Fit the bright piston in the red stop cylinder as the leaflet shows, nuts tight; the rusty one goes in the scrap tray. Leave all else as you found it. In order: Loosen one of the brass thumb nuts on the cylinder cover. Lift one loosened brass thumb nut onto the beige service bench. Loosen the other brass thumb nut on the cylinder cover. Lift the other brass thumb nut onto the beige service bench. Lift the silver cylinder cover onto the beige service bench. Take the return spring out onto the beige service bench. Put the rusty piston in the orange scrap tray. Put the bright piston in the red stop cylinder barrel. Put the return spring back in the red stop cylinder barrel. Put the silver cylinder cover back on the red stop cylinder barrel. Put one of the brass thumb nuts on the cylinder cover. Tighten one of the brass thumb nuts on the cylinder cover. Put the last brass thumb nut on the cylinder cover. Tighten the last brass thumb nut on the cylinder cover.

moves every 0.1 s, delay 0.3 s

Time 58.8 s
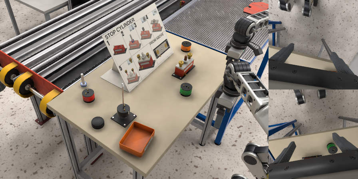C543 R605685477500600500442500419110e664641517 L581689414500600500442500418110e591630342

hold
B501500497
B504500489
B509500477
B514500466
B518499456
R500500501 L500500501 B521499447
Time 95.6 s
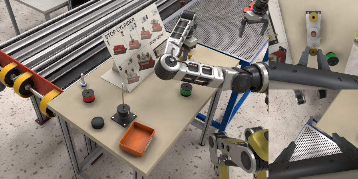C543 R651685549500600500401500484110e721641535 L556695516500600500553500415024e530659452

L481499494499554500500
L481500494500554500500
L481501494500554500500
L481503494500554500500
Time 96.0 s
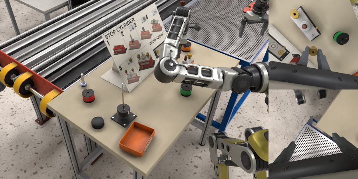C543 R651685549500600500401500484110e721641535 L549691513500600500481500402024e529663449

L481507494500554501500
L482512494500553501500
L485519494499545500500
L488525496499534500500
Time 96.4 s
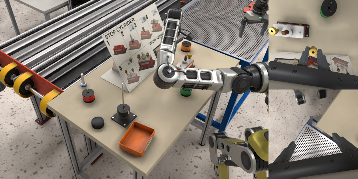C543 R651685549500600500401500484110e721641535 L540693511500600500415501447024e528669446

L493527498500520501500
L498526499
L500525500500501500500
L500525500
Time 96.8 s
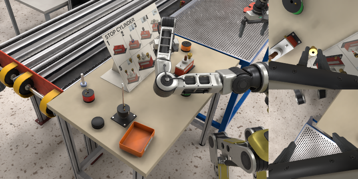C543 R651685549500600500401500484110e721641535 L535703509500600500400500496024e528677444

L500524500
L500521500
L500512500
hold
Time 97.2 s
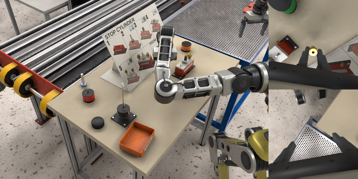C543 R651685549500600500401500484110e721641535 L535716509500600500400500497024e529684442

hold
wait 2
L500502500
L500504500
L500505500
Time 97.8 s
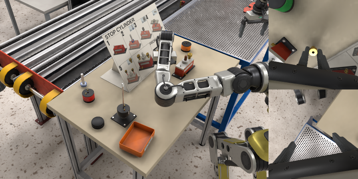C543 R651685549500600500401500484110e721641535 L535718509500600500400500497024e529685441

L500504500500501500514
hold
hold
hold
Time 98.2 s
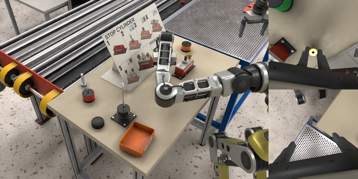C543 R651685549500600500401500484110e721641535 L535720509500600500400500498038e529686441

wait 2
L500488500
L501474500
L502461501500504500500
L504455503500511500500
L511457508500527500500
